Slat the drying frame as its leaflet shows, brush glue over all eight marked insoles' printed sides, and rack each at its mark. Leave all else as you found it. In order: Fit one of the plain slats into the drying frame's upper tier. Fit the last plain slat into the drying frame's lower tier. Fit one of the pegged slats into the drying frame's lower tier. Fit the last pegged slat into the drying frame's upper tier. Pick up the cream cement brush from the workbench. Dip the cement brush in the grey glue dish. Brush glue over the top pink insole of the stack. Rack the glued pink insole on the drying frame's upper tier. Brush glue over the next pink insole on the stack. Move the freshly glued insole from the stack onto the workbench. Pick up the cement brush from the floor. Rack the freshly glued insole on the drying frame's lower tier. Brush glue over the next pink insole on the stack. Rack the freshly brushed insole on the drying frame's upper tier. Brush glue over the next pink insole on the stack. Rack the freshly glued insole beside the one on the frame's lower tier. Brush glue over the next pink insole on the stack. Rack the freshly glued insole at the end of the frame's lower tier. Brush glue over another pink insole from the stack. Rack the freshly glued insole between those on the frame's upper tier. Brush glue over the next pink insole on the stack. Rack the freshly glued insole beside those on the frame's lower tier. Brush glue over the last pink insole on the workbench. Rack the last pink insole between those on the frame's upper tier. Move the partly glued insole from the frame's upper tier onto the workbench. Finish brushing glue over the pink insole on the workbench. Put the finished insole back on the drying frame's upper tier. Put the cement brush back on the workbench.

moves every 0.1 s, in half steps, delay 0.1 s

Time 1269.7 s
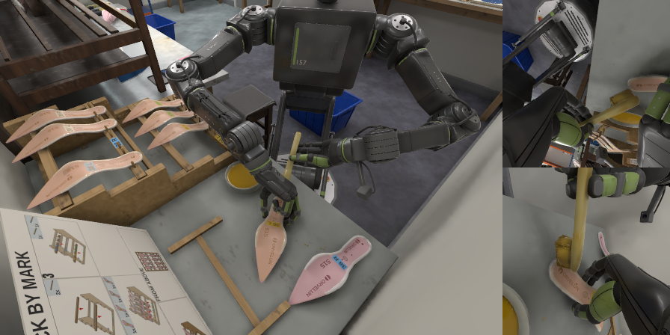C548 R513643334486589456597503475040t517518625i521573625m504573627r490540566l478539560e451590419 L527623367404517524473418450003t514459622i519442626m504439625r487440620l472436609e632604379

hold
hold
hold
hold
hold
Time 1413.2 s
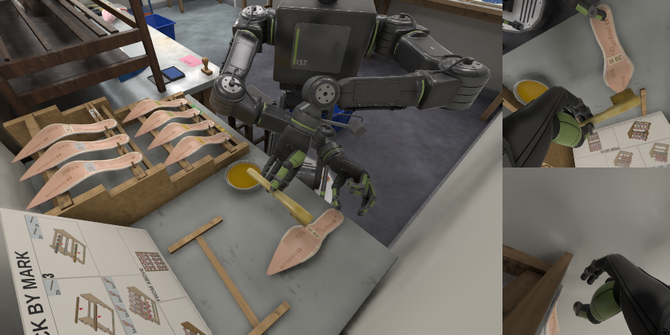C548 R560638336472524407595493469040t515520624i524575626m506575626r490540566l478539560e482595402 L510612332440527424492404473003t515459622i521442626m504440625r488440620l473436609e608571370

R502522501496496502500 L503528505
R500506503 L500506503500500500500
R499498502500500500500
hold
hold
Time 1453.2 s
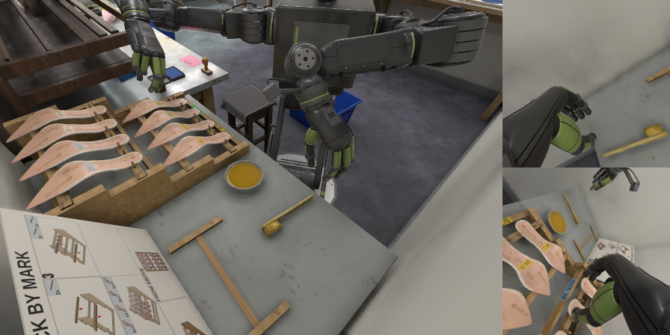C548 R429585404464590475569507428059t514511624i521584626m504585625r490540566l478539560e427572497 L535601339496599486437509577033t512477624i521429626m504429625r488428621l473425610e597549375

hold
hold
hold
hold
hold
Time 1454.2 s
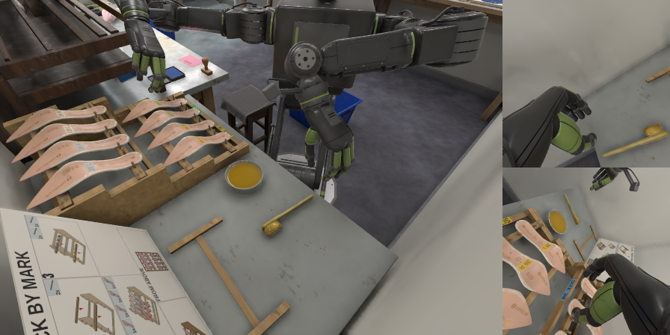C548 R429585404464590475569507428059t514511624i521584626m504585625r490540566l478539560e427572497 L535601339496599486437509577033t512477624i521429626m504429625r488428621l473425610e597549375

hold
hold
hold
hold
hold
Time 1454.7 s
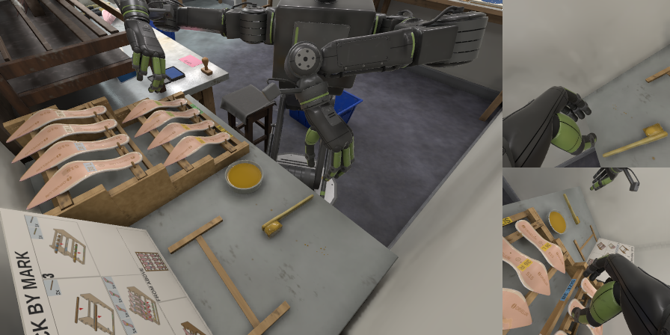C548 R429585404464590475569507428059t514511624i521584626m504585625r490540566l478539560e427572497 L535601339496599486437509577033t512477624i521429626m504429625r488428621l473425610e597549375

hold
hold
hold
hold
hold
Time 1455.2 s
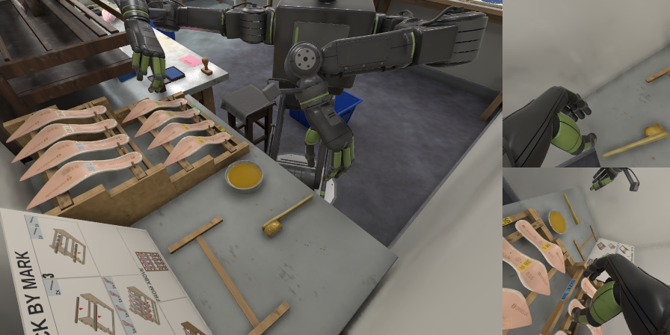C548 R429585404464590475569507428059t514511624i521584626m504585625r490540566l478539560e427572497 L535601339496599486437509577033t512477624i521429626m504429625r488428621l473425610e597549375

hold
hold
hold
hold
hold
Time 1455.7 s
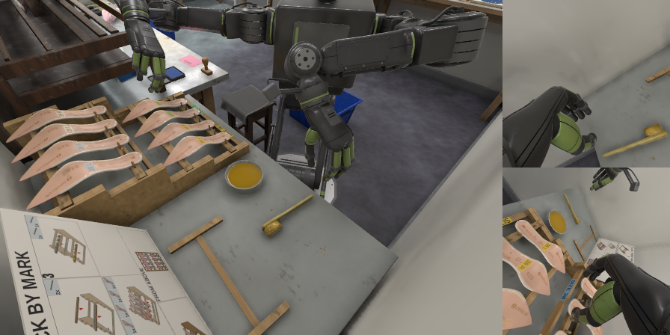C548 R429585404464590475569507428059t514511624i521584626m504585625r490540566l478539560e427572497 L535601339496599486437509577033t512477624i521429626m504429625r488428621l473425610e597549375

hold
hold
hold
hold
hold
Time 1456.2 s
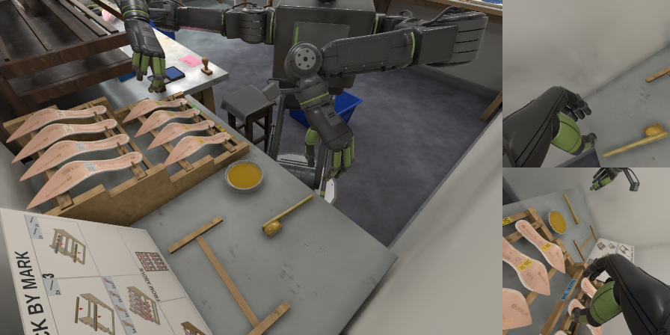C548 R429585404464590475569507428059t514511624i521584626m504585625r490540566l478539560e427572497 L535601339496599486437509577033t512477624i521429626m504429625r488428621l473425610e597549375

hold
hold
hold
hold
hold
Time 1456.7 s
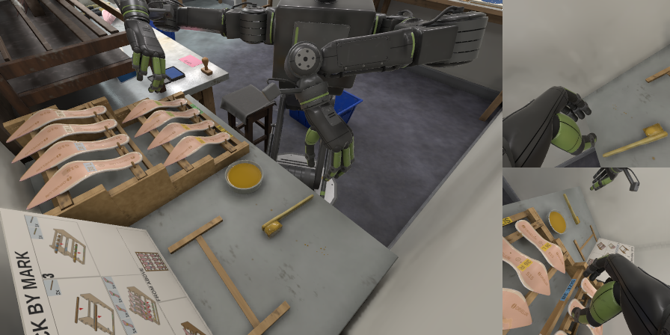C548 R429585404464590475569507428059t514511624i521584626m504585625r490540566l478539560e427572497 L535601339496599486437509577033t512477624i521429626m504429625r488428621l473425610e597549375

done
